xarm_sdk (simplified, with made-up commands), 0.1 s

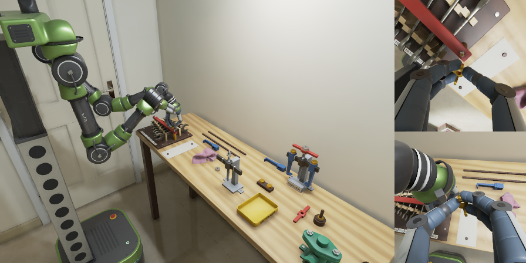R 537 -174 1111, 75 16 -64, 21 -98 0, 3, tips 0 -10 144, 12 8 145, -12 13 145. L 577 -104 974, -5 6 -100, 63 -77 -8, 3, tips 0 11 144, 12 -6 145, -12 -11 146. Base. Camera -75 -1245 1679, 51 70 -50, 80 -60 -2
right.set_servo_cartesian([536.7, -173.7, 1111.5, -179.9, -49.9, 11.9])
right.set_gripper_position(20)
right.move_thumb(0.0, -9.8, 144.5)
right.move_index(11.5, 7.6, 145.3)
right.move_middle(-11.5, 13.0, 145.1)
left.set_servo_cartesian([576.7, -104.2, 973.6, -175.6, -0.2, 39.1])
left.set_gripper_position(19)
left.move_thumb(0.0, 11.4, 144.2)
left.move_index(11.5, -5.9, 145.3)
left.move_middle(-11.5, -11.2, 146.1)
base.move(0.0, 0.0, 0.0)

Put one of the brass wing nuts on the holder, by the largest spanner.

right.set_servo_cartesian([536.8, -173.7, 1111.5, -179.9, -50.0, 11.9])
right.set_gripper_position(0)
right.move_thumb(0.0, 16.2, 129.5)
right.move_index(11.5, -13.5, 133.7)
right.move_middle(-11.5, -15.2, 128.8)
left.set_servo_cartesian([580.6, -101.0, 970.7, -175.5, 0.3, 39.2])
left.set_gripper_position(0)
left.move_thumb(0.0, -15.4, 129.6)
left.move_index(11.5, 15.1, 133.2)
left.move_middle(-11.5, 18.2, 128.6)
base.move(0.1, -0.2, 0.0)
